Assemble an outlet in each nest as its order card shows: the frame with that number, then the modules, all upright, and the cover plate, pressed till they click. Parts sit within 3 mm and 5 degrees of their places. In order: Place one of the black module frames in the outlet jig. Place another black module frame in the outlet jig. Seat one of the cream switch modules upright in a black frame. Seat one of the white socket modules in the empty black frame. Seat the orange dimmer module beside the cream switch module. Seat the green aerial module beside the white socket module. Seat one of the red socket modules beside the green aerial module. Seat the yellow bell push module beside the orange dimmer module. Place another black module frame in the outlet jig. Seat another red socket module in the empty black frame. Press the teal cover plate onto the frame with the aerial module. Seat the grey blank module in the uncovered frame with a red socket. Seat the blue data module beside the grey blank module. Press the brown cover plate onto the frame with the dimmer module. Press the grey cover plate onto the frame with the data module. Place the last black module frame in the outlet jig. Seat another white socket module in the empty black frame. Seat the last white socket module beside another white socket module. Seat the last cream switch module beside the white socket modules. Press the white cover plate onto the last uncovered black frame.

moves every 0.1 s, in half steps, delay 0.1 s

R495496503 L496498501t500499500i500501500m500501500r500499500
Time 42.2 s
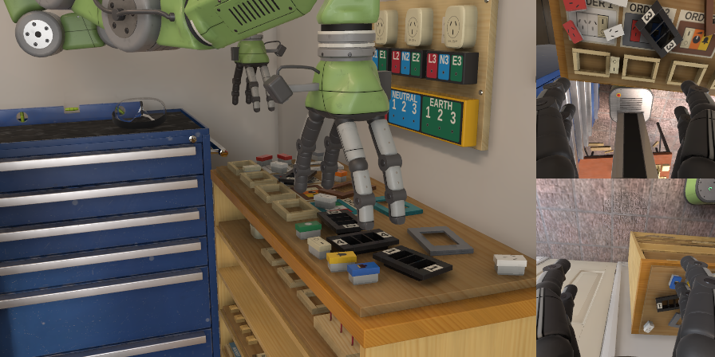C514 R520542410500600500461500592126t518426647i518574647m482574647r482426647e459491456 L488542615500600500539500408126t518574647i518426647m482426647r482574647e413495604

R494496509t500506500i500494500m500494500r500506500 L494498501500494500500t500494500i500506500m500506500r500494500
R489498520500502498500t500512500i500489500m500489500r500511500 L489500502500486498500t500488500i500512500m500512500r500488500
R481498543499504498500t500511500i500489500m500489500r500511500 L481500503500472498500t500489500i500512500m500512500r500488500
R471498567499506498500t500509499i500489499m500489499r500511499 L471498507501454496500t500491500i500511500m500511500r500489500
R470496573501506496500t500506500i500489500m500489500r500511500 L469498509501450496500t500494500i500511500m500511500r500489500
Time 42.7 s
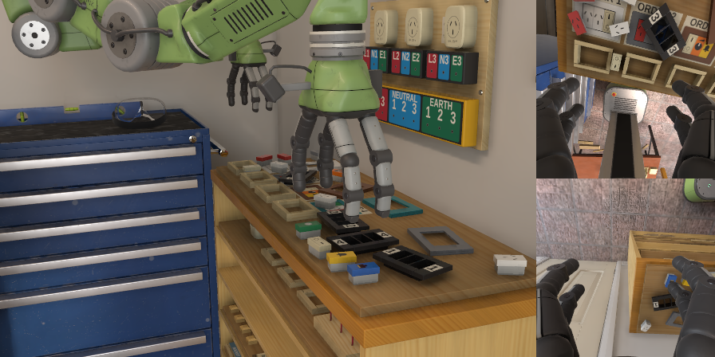C514 R518542416501600499463501593109t518438647i518562647m482562647r482438647e457498459 L485542615501600501553500415108t518562647i518438647m482438647r482562647e411497603

R474496564503506497500t500505500i500496500m500496500r500504500 L471498507499458498500t500495500i500504500m500504500r500496500
R479498552502506499500t500506500i500495500m500495500r500505500 L476500504499464498500t500495500i500504500m500504500r500496500
R479500551500506500500t500501500i500499500m500499500r500501500 L479500503500464498500t500501500i500502500m500502500r500498500
R479500551500504500500i500491500m500491500r500509500 L479500503500464498500t500500501i500509500m500509500r500491500
R475498562502504499500t500499500i500498500m500498500r500502500 L474498506499456498500t500500499i500502500m500502500r500498500
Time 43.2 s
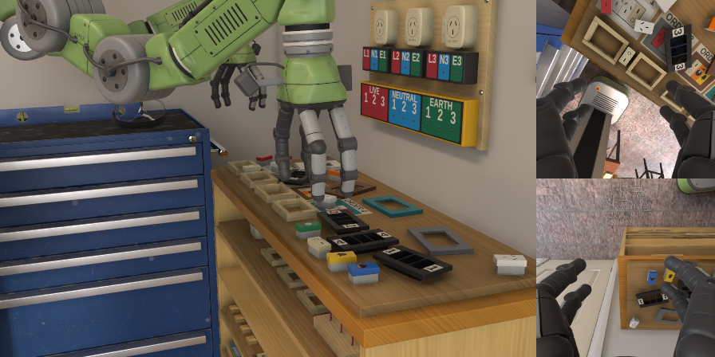C514 R512542431504600499468502595093t518445647i518554647m482554647r482446647e451510469 L479542616504600501581498442094t518556647i518446647m482446647r482554647e404502603

R466496588501508496500t500501500 L461498509499438496500t500498500
R458496613501512494500t500507500i500494500m500494500r500506500 L450498510499420494500t500493500i500505500m500505500r500495500
R454494629501512494500t500502500i500501500m500501500r500499500 L444500511498410493500t500498500i500499500m500499500r500501500
R452496637501512494500t500502500e426506575 L444500511494404490500t500496500i500505500m500505500r500495500
R454498639503514495500 L444500509494402490500t500500499i500496500m500496500r500504500
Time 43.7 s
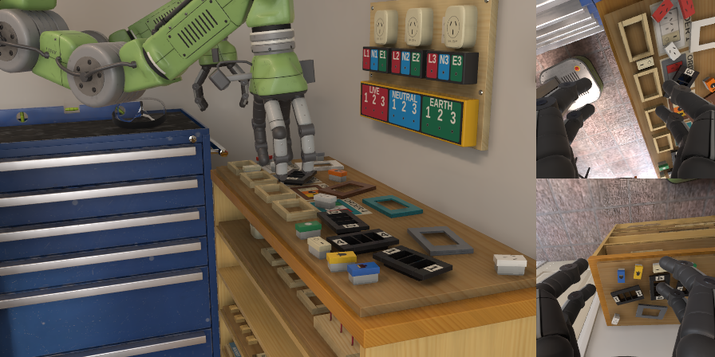C514 R503542459508600499477503597085t518448647i518549647m482549647r482451647e436513486 L468542619508600503599492506085t518552647i518451647m482451647r482549647e395509602

R456500639503514495500 L444500509494402492500
R456502637503514495500 L444502509492402492500t500501500
R456500637504514493500 L446502509490402489500
R456500639504512493500 L444502509488402489500
R452504638503512495500 L444504511488402491500
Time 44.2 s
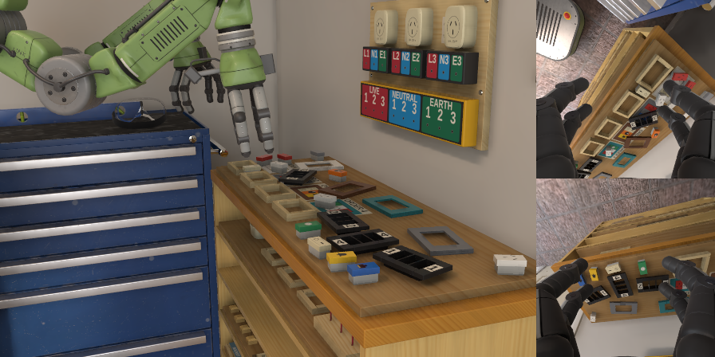C514 R491542496515599499490503599088t518448647i518551647m482551647r482448647e417518502 L454542621514599506554487583088t518552647i518448647m482448647r482552647e381518601

R446512635505512495500 L446514511488404491500
R444522626505512495500 L448524510488408489500
R451532607503510495500 L455534507488422489500
R461538585503508495500 L464536506490438491500
R474530557505506497500 L477530503493458496500
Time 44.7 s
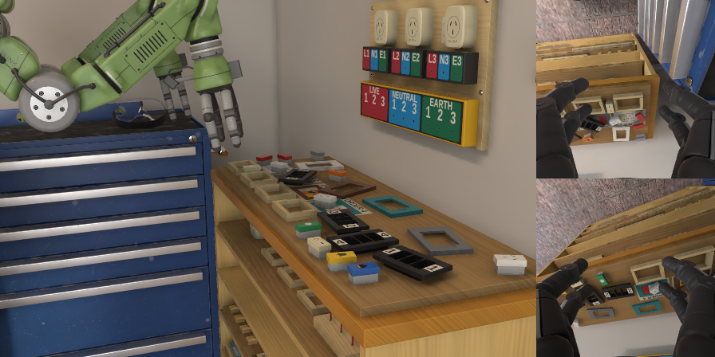C514 R478548528520598498500502600088t518448647i518552647m482552647r482448647e405526507 L441548624519598508475497597088t518552647i518448647m482448647r482552647e369527598

R481520535 L485520501496474499500
R490510516502502500500 L492510500498488500500
hold
hold
hold
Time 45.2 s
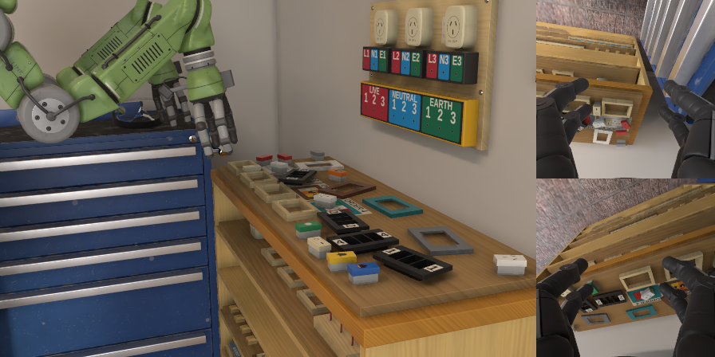C514 R475552535521598499503500600088t518448647i518552647m482552647r482448647e403531507 L438551625519598509459500591088t518552647i518448647m482448647r482552647e365532597

hold
hold
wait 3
B503498499
B510493497
L500498498 B521485495
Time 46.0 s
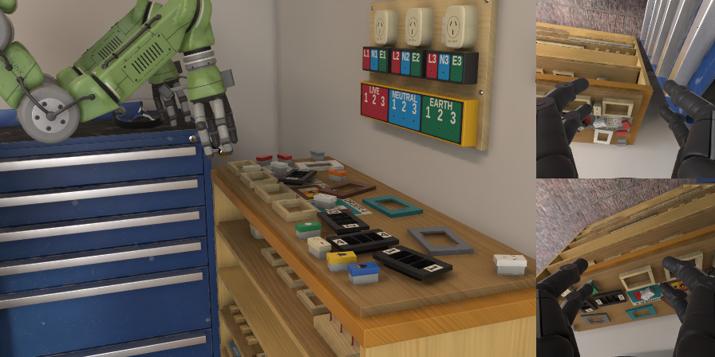C514 R475551534521598499503500600088t518448647i518552647m482552647r482448647e403531507 L439551624519598508460500592088t518552647i518448647m482448647r482552647e366532597

B531477492
B540471489
B546466488
B550464487
B551463486
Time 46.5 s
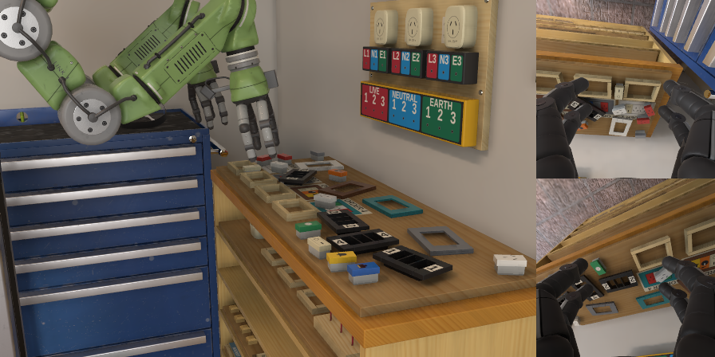C514 R499551524521598498507500600088t518448647i518552647m482552647r482448647e423531500 L466551615519598508463500593088t518552647i518448647m482448647r482552647e389532592

B549464487
B545467488
B538472490
B530478492
B520485495
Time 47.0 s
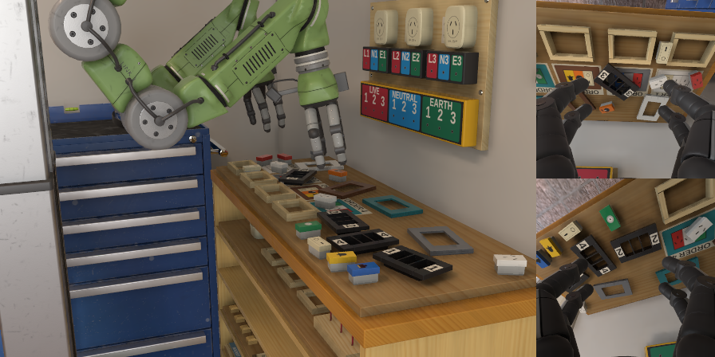C514 R528552511520598498511500599088t518448647i518552647m482552647r482448647e451530490 L498551603519598507467500594088t518552647i518448647m482448647r482552647e421532583

B509494497
hold
hold
hold
hold
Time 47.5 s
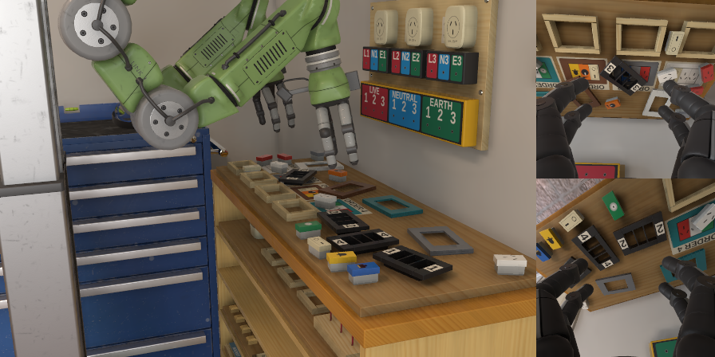C514 R530551509521598497512500599088t518448647i518552647m482552647r482448647e456530488 L501551602520598507468500595088t518552647i518448647m482448647r482552647e427532581

hold
hold
hold
hold
hold
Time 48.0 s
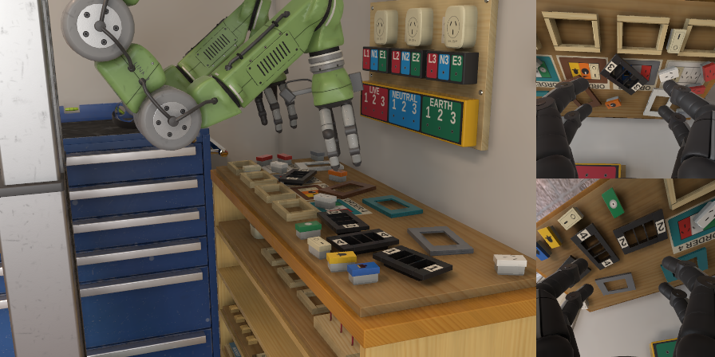C514 R532552509520598497512500599088t518448647i518552647m482552647r482448647e457531488 L503551601520598507468500595088t518552647i518448647m482448647r482552647e428532581

R496508491500494502500t500502500i500499500m500499500r500501500 L500502502498492501500t500496500i500501500m500501500r500499500
R501524478498484508500t500506500i500496500m500496500r500504500e497498497 L507508504495482503500t500493500i500504500m500504500r500496500
R505546456497470514500e491492494 L517524504492468506500e519498505
R505562437496456517500i500496500m500496500r500504500e491494494 L525540506490452508500t500497500i500504500m500504500r500496500
R505570429497450520500i500495500m500495500r500505500 L533552508487434511500i500504500m500504500r500496500
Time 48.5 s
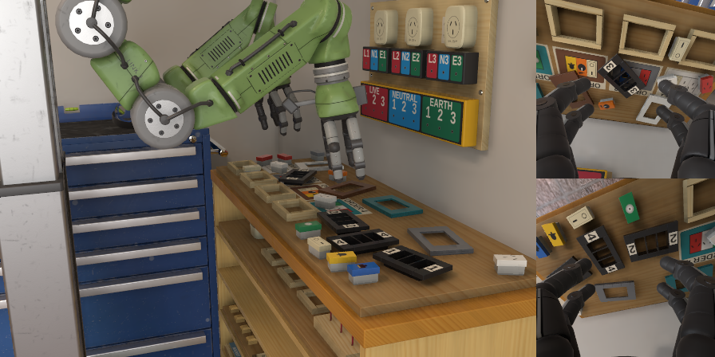C514 R532559502514599499495502600079t518453647i518548647m482548647r482452647e456530487 L505555602515599505451503587079t518546647i518451647m482451647r482549647e430532582

R503566431497452520500t500501500 L536556513486424513500
R500550449499464514500t500502500i500496500m500496500r500504500 L532556512488430514500t500503500i500500499m500500499r500500499
R499532469500478508500 L525554508491442510500t500498500i500506500m500506500r500494500
R498514485500490502500t500498500i500499500m500499500r500501500 L515540506496458507500t500500499i500501500m500501500r500499500
Rt500502500i500494500m500494500r500506500 L509524504499474504500t500498500i500503500m500503500r500497500
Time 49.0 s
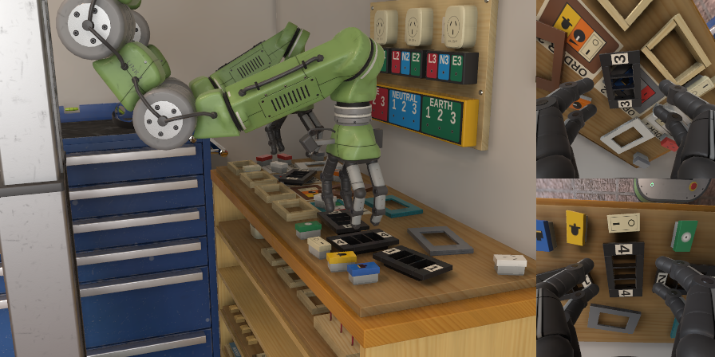C514 R532573489500600501463499593072t518455647i518544647m482544647r482456647e458530486 L513570605501600500410501544075t518546647i518456647m482456647r482544647e442535586

R496498499498500500500t500501500i500499500m500499500r500501500 L502510500i500499500m500499500r500501500
Rt500503500i500497500m500497500r500503500
Ri500502500m500502500r500498500
Ri500502500m500502500r500498500 Li500499500m500499500r500501500
L498500500
R500508500 L498510501
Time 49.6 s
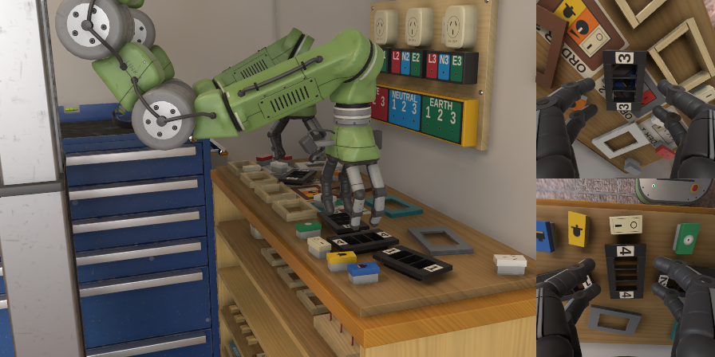C514 R532573489500600500463500593069t518457647i518542647m482542647r482458647e458530486 L514572605500600500407500537073t518545647i518456647m482456647r482544647e444536586

R500520502 L500520500498498500500
R500526502 L500524500
R500526500 L500528500
R500528500 L500528500
R500528500 L498528500
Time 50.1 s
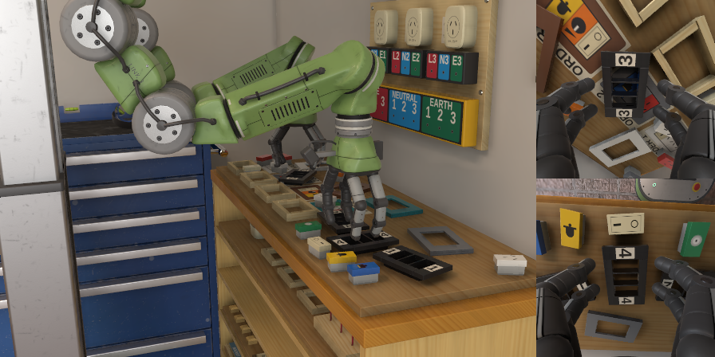C514 R533578489500600500463500593070t518457647i518543647m482543647r482457647e457532486 L515578605500600499407500537074t518545647i518455647m482455647r482545647e443537586

R498524501 L496524499
R496520499t500503500i500497500m500497500r500503500 L498520500t500497500i500503500m500503500r500497500
R498512500t500505500i500495500m500495500r500505500 L498512500t500495500i500505500m500505500r500495500
R498506500t500505500 L498506500
Rt500505500i500495500m500495500r500505500 Lt500495500i500505500m500505500r500495500
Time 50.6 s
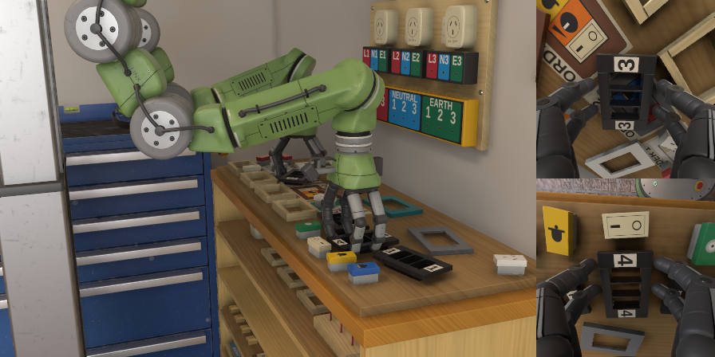C514 R533584489500600500463500593065t518459647i518541647m482541647r482459647e457534486 L515584605500600499407500536069t518543647i518457647m482457647r482543647e442538586

R498500500t500501500i500499500m500499500r500501500 Lt500495500i500505500m500505500r500495500
Rt500504499i500494499m500494499r500506499 Lt500495500i500505500m500505500r500495500
Rt500507498i500488498m500488498r500511498 Lt500499500i500502500m500502500r500498500
Rt500510498i500485497m500485497r500515497 Lt500496499i500507499m500507499r500493499
Ri500486498m500486498r500514498 L498490500t500492498i500513498m500513498r500488498
L498478500t500490498i500515497m500515497r500485497
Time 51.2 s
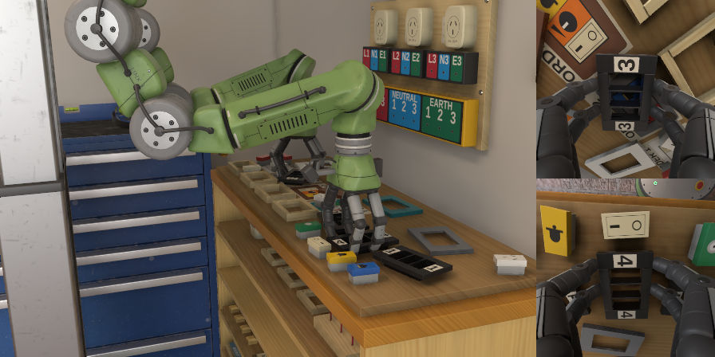C514 R533585489500600500463500593059t518462646i518538646m482538646r482462646e456534486 L515584605500600499407500537060t518538647i518462647m482462647r482538647e442538585

L498462500i500514498m500514498r500486498
L497450497500498500500
L493450488500492500500
L486460472500484500500
L475476451500470500500
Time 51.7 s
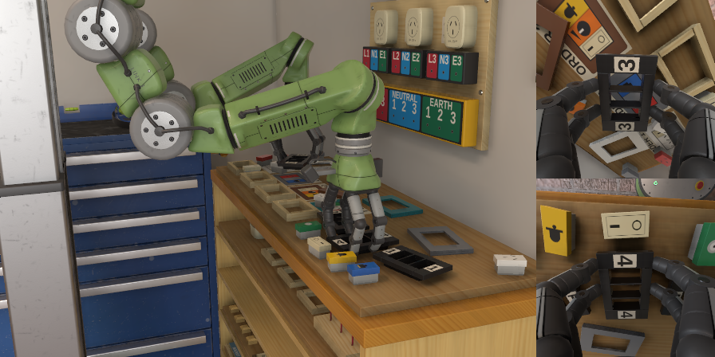C514 R533585489500600500463500593059t518462646i518538646m482538646r482462646e456534486 L514574604501600500405501533059t518538646i518462646m482462646r482538646e443537586

L467490432500458500500
L459498416500448502500
L455502407500442502500e451496480
L459508416498448500500e456498485
Re500500500 L467510432498458500500e463498491
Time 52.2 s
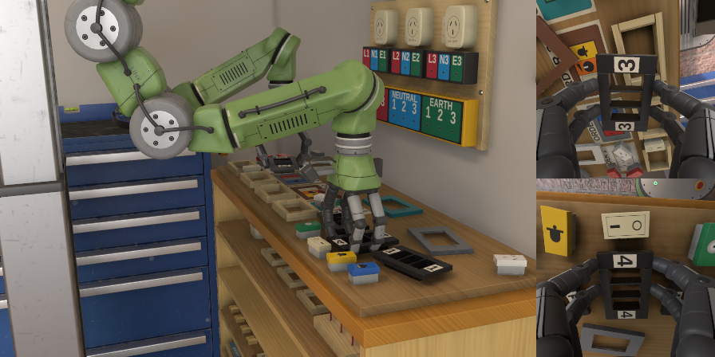C514 R533584489500600500463500593059t518462646i518538646m482538646r482462646e456534486 L504572583500600501401500489059t518538646i518462646m482462646r482538646e433537580

L476510453498470500500
L486506472498480500500
L493504488
hold
hold
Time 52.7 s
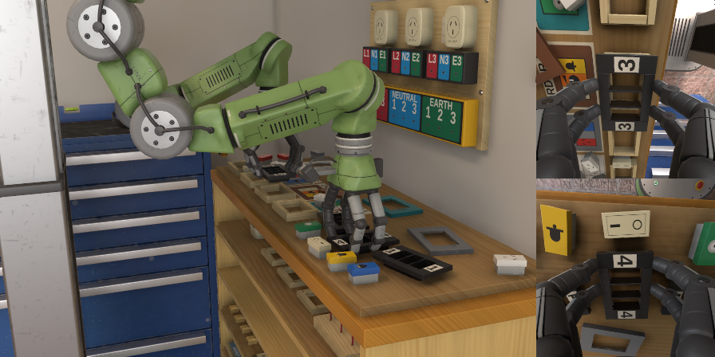C514 R533585489500600500463500593059t518462646i518538646m482538646r482462646e457534486 L500574574501600500405501470059t518538646i518462646m482462646r482538646e427537579

hold
L498506500
L498516500
L498520500500500500500
L498520500
L498522500
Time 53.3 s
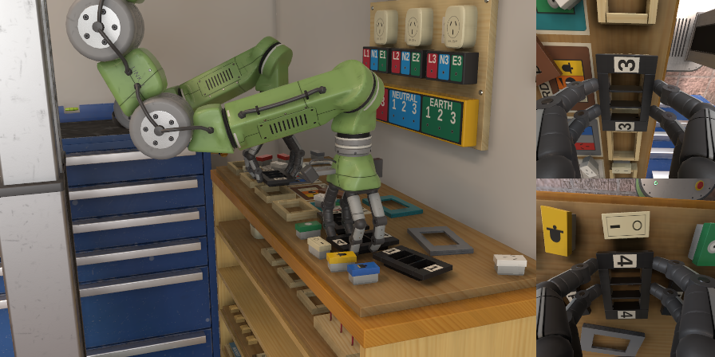C514 R533585489500600500463500593059t518462646i518538646m482538646r482462646e456534486 L500577574500600500405500470059t518538646i518462646m482462646r482538646e427538579

L498520500
L498516500
L498514500t500493499i500510499m500510499r500490499
L498510500t500498500i500503500m500503500r500496500
L498506500t500501500i500499500m500499500r500501500
